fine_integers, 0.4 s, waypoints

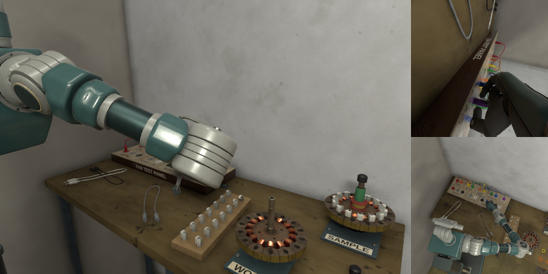R 530 -181 50, 86 -4 -51, 6 100 2, 11, tips 17 29 106, 17 66 108, 7 44 70, -10 41 61, -21 39 55. Base. Camera -244 -690 439, 84 47 -28, 48 -88 -3
53032,-18075,5021,778,21098,-118,1093,1748,2896,10639,1745,6554,10769,671,4423,6961,-1007,4131,6076,-2127,3905,5549,0,0,0

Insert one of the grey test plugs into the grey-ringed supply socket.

51994,-17978,5327,776,21098,-113,1010,1748,2918,10637,1731,6613,10766,574,4371,7336,-1003,3983,6495,-2136,3924,5932,-4,-1,-2
